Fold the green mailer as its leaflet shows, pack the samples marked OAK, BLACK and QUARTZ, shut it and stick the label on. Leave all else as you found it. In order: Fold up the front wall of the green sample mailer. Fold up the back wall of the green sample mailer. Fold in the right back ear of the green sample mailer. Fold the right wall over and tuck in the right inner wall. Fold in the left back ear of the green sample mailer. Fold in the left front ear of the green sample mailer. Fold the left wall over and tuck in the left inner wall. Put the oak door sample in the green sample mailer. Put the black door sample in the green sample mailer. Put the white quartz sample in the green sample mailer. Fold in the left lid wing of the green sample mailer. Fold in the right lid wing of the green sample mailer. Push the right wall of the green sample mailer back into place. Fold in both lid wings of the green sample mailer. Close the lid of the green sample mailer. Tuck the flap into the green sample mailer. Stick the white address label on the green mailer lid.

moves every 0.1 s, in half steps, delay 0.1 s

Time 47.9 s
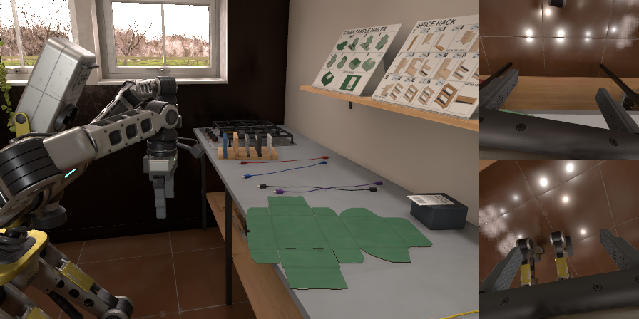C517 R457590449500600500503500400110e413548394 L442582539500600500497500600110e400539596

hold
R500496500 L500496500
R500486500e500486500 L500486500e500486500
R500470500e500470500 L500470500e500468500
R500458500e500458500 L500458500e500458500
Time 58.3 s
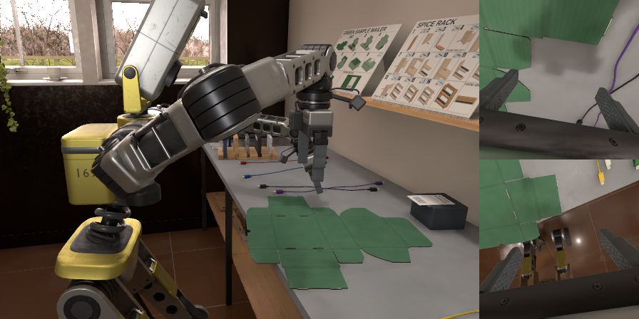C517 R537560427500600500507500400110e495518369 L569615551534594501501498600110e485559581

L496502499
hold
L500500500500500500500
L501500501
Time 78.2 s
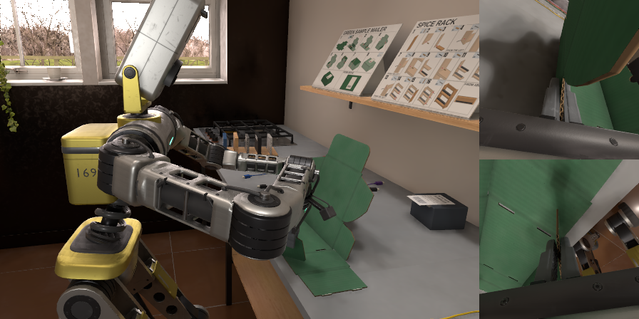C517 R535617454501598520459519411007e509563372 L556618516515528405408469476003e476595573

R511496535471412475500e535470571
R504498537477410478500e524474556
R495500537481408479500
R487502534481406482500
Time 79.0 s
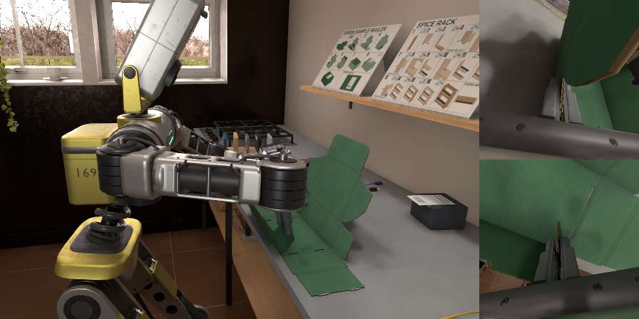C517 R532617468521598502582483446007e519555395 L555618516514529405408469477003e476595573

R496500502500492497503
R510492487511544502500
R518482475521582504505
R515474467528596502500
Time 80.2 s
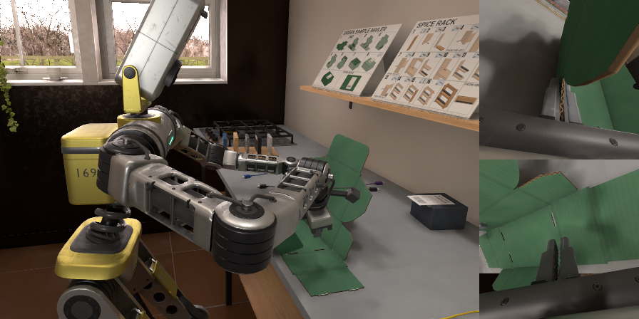C517 R552609451517584552515550415000e502563364 L555618516514529405408469477003e476595573

R598514477551488510500
R593518503536492506500
R592524531519496504500
R563536556
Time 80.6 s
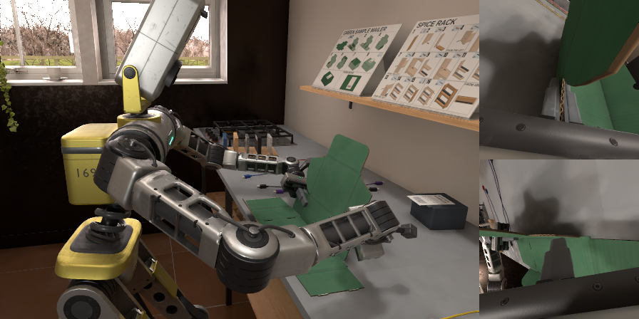C517 R573613449508563577515576437000e504575370 L555618516514529405408469477003e476595573

R525546567e527516564
R490536543497502497500e502510513
R468508505497506492500e479500458
R454492484494510489500
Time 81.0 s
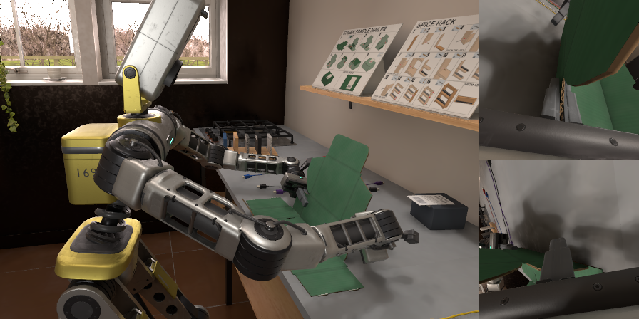C517 R577620459509562578516576437000e510579383 L556618516514529405408469477003e476594573

R450488486493512487500
R450486494490512488500
R451486503485510486500
R452486516484508485500
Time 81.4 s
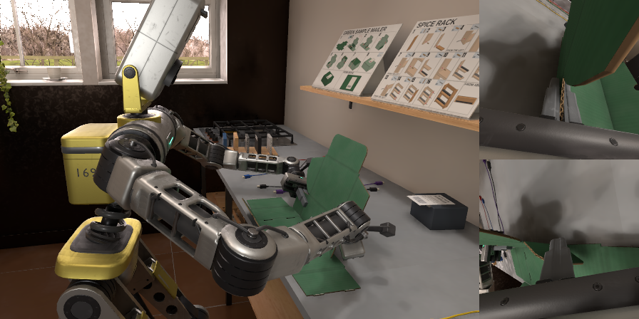C517 R567617456522566572517570431000e503575369 L555618516513529405408469478003e477594573

R455488524483506486500
R460492531480504489500
R467494538480504489500
R477496545478504488500e532480536
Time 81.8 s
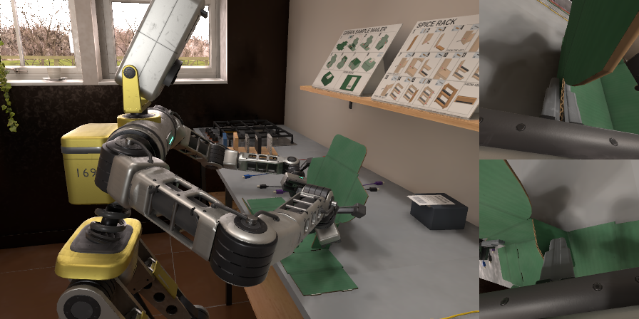C517 R558615462532572561520558421000e503569366 L555618516512529405408469478003e477594573

R487500548476504488500e540484551
R499502551474504487500
R509506549474504487500
R510504534484502491500
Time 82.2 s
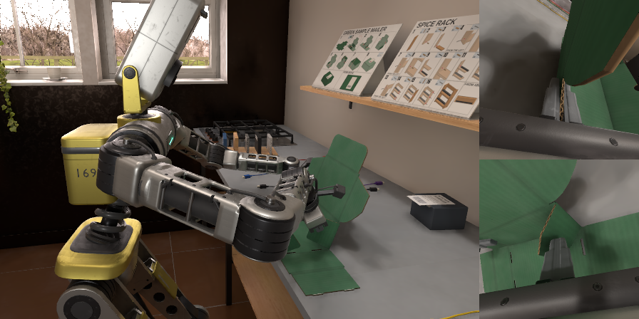C517 R556615472542579546523540411000e510567376 L555618516513529405408468478003e477594573

R505502515
R501502501499500499500
hold
hold
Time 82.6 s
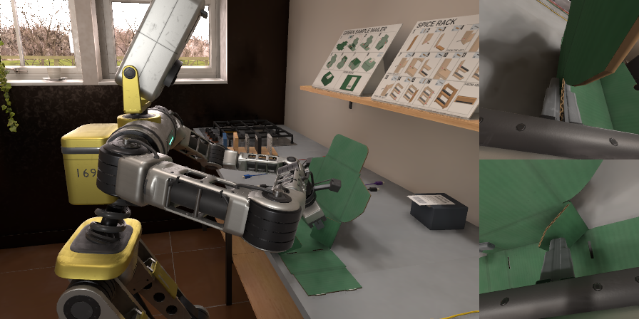C517 R557615475545579541523534409000e514566383 L555618516514529405408469477003e476594573

R499492460522496515500
R500482418542492528500
R509470394543492527500
R512464394535492519500 L500500500
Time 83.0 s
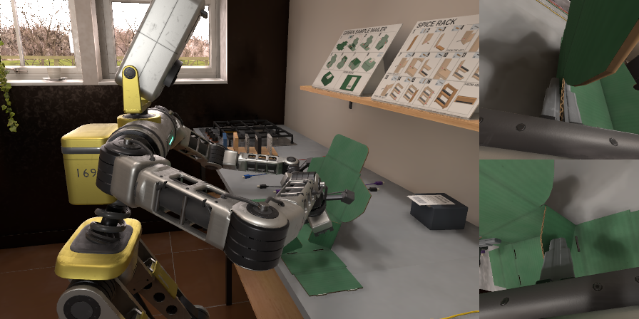C517 R557613464533575557521554418000e507567371 L555618516514529405408469477003e476594573

R495476388522490512500 L500492503497500497500
R472492383511488505500 L500484506491500497500
R460500382507488504500e419490437 L499480507487500496500
R457502385504488504500e423480447 L497480506487500496500
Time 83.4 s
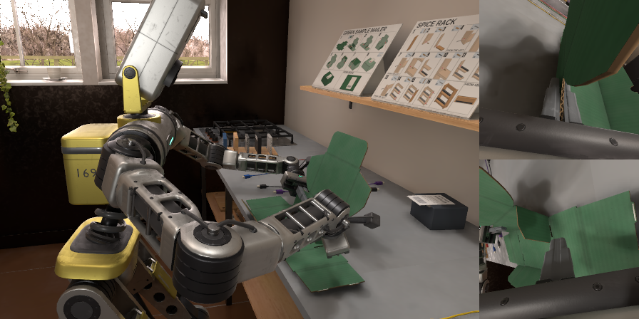C517 R554609439523568570522566428000e491567354 L555615516514525404408469478003e476595573

R460508391503488503500 L497480506487500496500
R466518402503490503500 L499480507489500495500
R484544433503492503500 L499488504493500496500
R499566466
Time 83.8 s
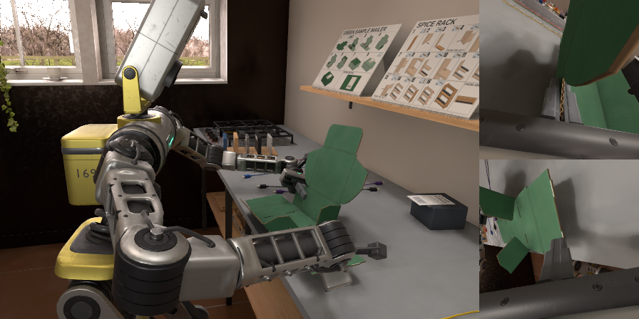C517 R546612416516566573525569432000e475564344 L555611518515517403407469481003e475596573

R501564501
R497546527
R492528547
R488510557
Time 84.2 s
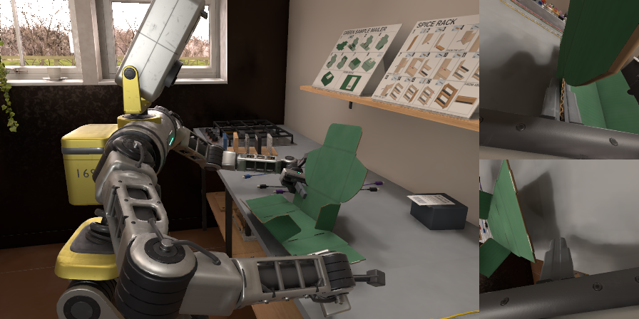C517 R546624418515566574526569433000e476568345 L555611518514517402407469481003e475596574

R486474541502500504500 L501506499503500500500
R485438522504500507500 L501512496506500500500
R485426522505502510500 L503516494510500501500
R485430533503502511500 L503520494511500502500
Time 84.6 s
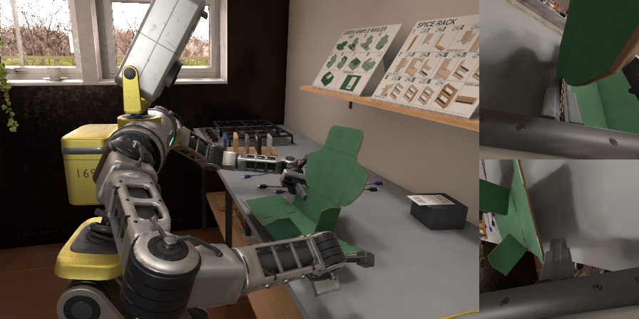C517 R543616426512565575523571434000e477567346 L555613517514520403407469480003e475596573

R487440546500500508500e519482507 L503520494511498502500
R486448556499500507510 L501518493513500501500
R485456563493500504507 L501514496510500501500
R485464566490500502505 L500510497506500500500
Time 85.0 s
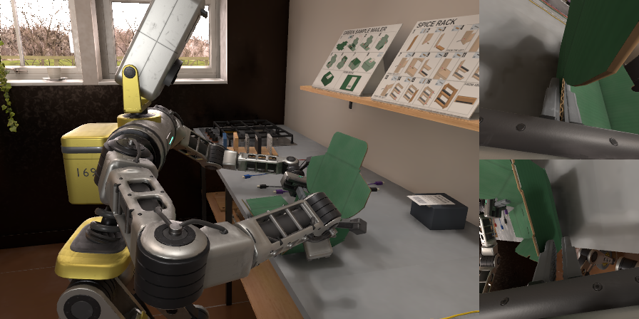C517 R540603436509566574518572433010e480564347 L555617516514527405408469478003e476595573

R484472570487500499500 L499506499506500497500
R482480571484500496534 L497502497504500490500
R482494571481500496500 L491500497506500476500
R481506567483504501527e557482545 L486498498512498461500
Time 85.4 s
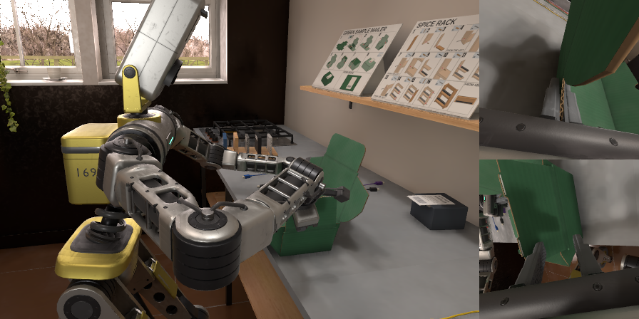C517 R536598451510574566519564426040e491562353 L555617515515529405406473477003e476595573

R474518542491520522500e535490530 L484498496512498461500
R471522516500536541524 L487500496509500470500
R468526505507542551500 L494502497505500483500
R468526505514542552511 L499502499
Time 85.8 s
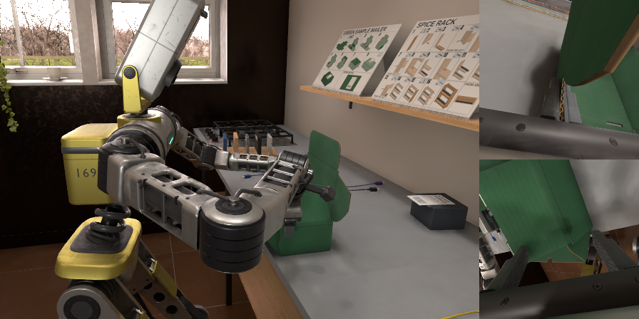C517 R531602459506579561493562421090e498560359 L552617515522530407403498476003e469596577

R466528507527540547500
R468526514539538540500
R474524522548538528500
R484518526549536515492
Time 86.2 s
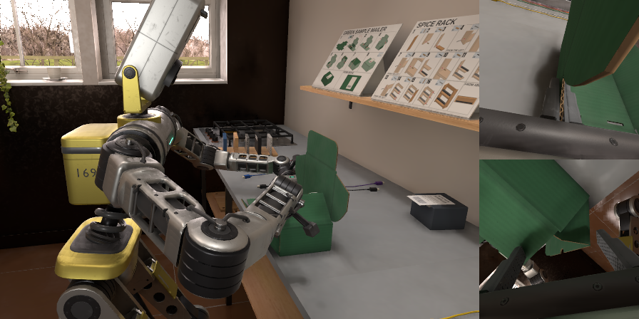C517 R524607462502563577451568446101e492566355 L552617515522530407403499476003e468596577

R495512517537512505500
R506506508524484495500
R514504505518470490492
R517502508521462487500
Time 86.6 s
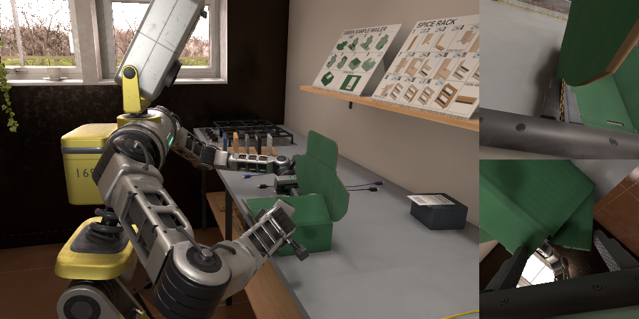C517 R523609465503542591448578466086e486575352 L552617515523530407403499476003e468596577

R517502508524456484492
R519502509523454481500 L500502497501500499500
R517502508519456480500
R511502505511472486500
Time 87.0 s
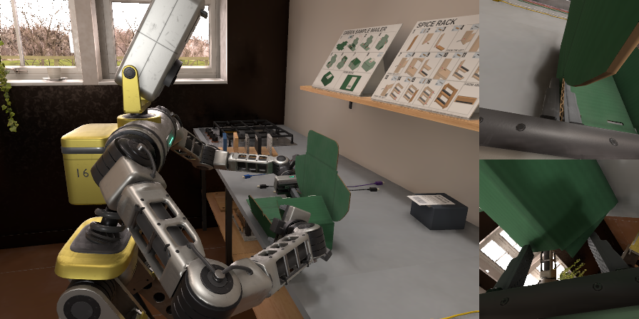C517 R526609466477527593468589466077e489586360 L552617515523530408403500475003e468596577

R506502503504490493500
R503502503
hold
R502502504500500500491
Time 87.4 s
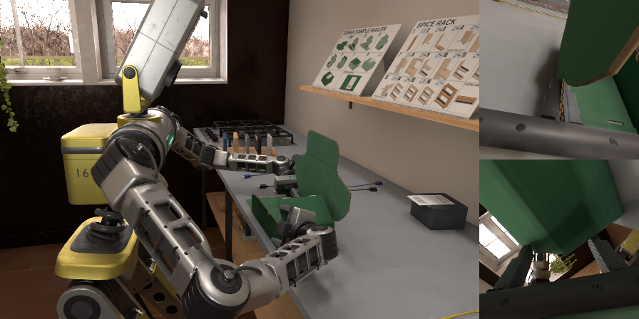C517 R527609466471525592474591467077e492589365 L552617515524530408403500475003e468596577

R499506518500504506500
R497510533499508513489
R494514538499510518500
R493516540499510518492
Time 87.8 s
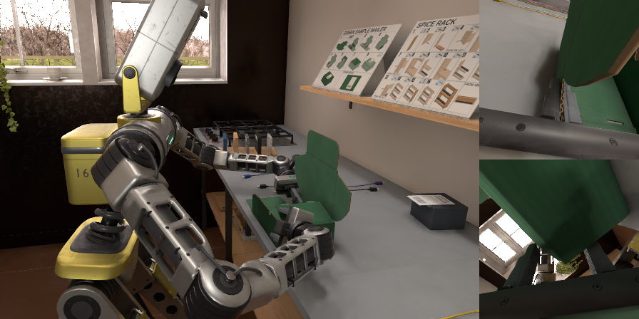C517 R527610471473524593467589468059e493590366 L552617515524530408403500475003e468596577

R494516538498508517500
R495514534493510519489
R498518520472512521500
R502520504453514521491
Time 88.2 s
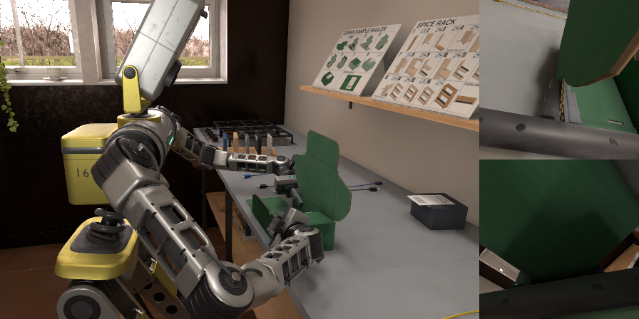C517 R525614478476524594451581467041e494593369 L552617515524530408403500475003e468596577

R505522494443518523500
R505522491443520523490e547414506
R505524489443524523493e546416516
R508524486441526522517
